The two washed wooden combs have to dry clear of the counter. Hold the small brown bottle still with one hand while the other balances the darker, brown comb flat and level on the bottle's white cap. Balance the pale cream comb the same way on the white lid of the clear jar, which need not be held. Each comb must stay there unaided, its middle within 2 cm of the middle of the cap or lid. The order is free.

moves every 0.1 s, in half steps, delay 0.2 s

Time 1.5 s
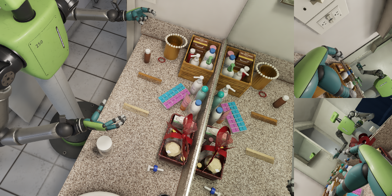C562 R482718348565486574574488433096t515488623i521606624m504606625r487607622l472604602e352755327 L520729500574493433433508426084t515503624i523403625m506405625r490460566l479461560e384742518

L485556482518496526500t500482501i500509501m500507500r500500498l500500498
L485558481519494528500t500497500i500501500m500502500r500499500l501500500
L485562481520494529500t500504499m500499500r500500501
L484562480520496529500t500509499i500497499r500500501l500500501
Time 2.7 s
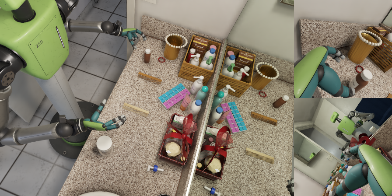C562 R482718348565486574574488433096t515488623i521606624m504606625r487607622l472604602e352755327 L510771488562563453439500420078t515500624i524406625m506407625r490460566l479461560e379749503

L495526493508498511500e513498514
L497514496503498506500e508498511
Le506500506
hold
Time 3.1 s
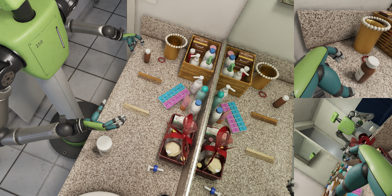C562 R482718348565486574574488433096t515488623i521606624m504606625r487607622l472604602e352755327 L509776487557570458441500419078t515500624i524406625m506407625r490460566l479461560e382749506

hold
L508508493t500496500i500505500m500503500
L520518484499502497500t500495501i500504501
L534526475497502496500t501479500i499511501m500510499r500500498l500500498e529522484
L541530470496500495500t500498500i500502500m500503500r499500500l501500500e541520495
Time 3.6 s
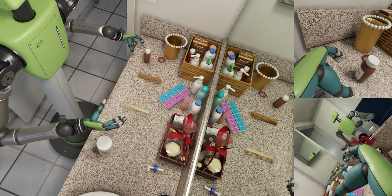C562 R482718348565486574574488433096t515488623i521606624m504606625r487607622l472604602e352755327 L510777486557570458441500420074t515498624i524409625m506408625r490460566l479461560e384751504

L544526469496500495500t500489499i500507500m500506500r500500499l501500499e544520494
L540520469t499508499i501497499m501498500r500500501l500500501e541522484
L532514474
L525508479t500508500i500496500m500497500
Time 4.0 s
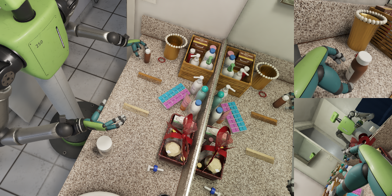C562 R482718348565486574574488433096t515488623i521606624m504606625r487607622l472604602e352755327 L519783479559567456440500420056t515486625i523416626m506415625r490460565l479461559e393756502

L513504489
hold
hold
hold
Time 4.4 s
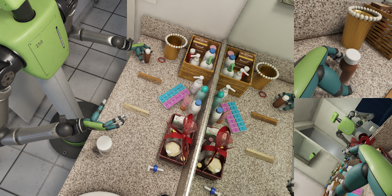C562 R482718348565486574574488433096t515488623i521606624m504606625r487607622l472604602e352755327 L523784476559567456440500420067t515494624i524412626m506412625r490460566l478461560e396758499

Lt500495500i500504500m500505500
hold
Lt500495500i500504500m500505500
Lt500496500i500504500m500505500
Lt500496500i500504500m500505500
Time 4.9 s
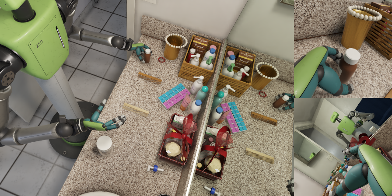C562 R482718348565486574574488433096t515488623i521606624m504606625r487607622l472604602e352755327 L523784476559567456440500420058t515489624i524416626m506418625r490460566l478461560e396758499

Lt500496500i500505500m500505500
Lt500496500i500505500m500505500
Lt500496500i500505500m500505500
Lt500496500i500506500m500505500
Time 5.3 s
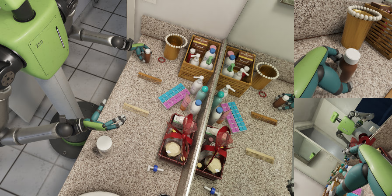C562 R482718348565486574574488433096t515488623i521606624m504606625r487607622l472604602e352755327 L523784476559567456440500420046t515485624i524423626m506424625r490460566l478461560e396758499

Lt500496500i500506500m500505500
Lt500496500i500506500m500505500
Lt500496500i500506500m501500500
Lt500501500i500506500m500499500
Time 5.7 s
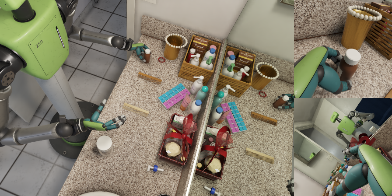C562 R482718348565486574574488433096t515488623i521606624m504606625r487607622l472604602e352755327 L523784476559567456440500420038t515481625i524429626m506428625r490460566l478461560e396758499

Lt500497499i500502499m500502499
Lt500491499i499503499m500505499r500500498l501500498
Lt501489498i499503499m500505499r500500497
Lt501492499m500503499r500500497l501500497
Lt501492499i500504499m500504499r500500497
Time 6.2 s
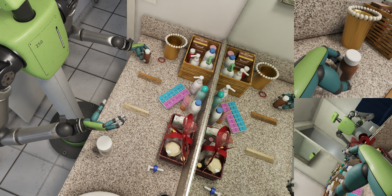C562 R482718348565486574574488433096t515488623i521606624m504606625r487607622l472604602e352755327 L523784476559567456440500420036t515481624i524431626m506429625r490460565l479461559e396758499

Lr500500497l501500497
Lt500491499r500500497
Lr500500497l500500498
Li499504499r500500497l500500498
Ll500499498
L496496498t501490498i499505499m500505499r500499498l500499498
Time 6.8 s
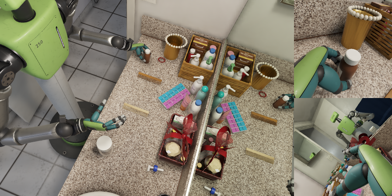C562 R482718348565486574574488433096t515488623i521606624m504606625r487607622l472604602e352755327 L523784476559567456440500420035t515480625i524431625m506429625r490460559l479461554e396758499

L493492492
L487490482l500499499e490498497
L477492471r499499499e486494504
L475496470t501489498m499506498l500499499e487494507
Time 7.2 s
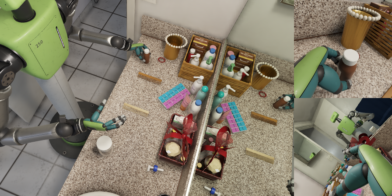C562 R482718348565486574574488433096t515488623i521606624m504606625r487607622l472604602e352755327 L522783474559567456440500420035t515480624i524431625m507429625r491460557l479460552e395758499

L481500476i500506499r500499499l500499499e492494507
L488504484r500498499e496496507
L491508491m500506498e500496509
L494508494e500496509
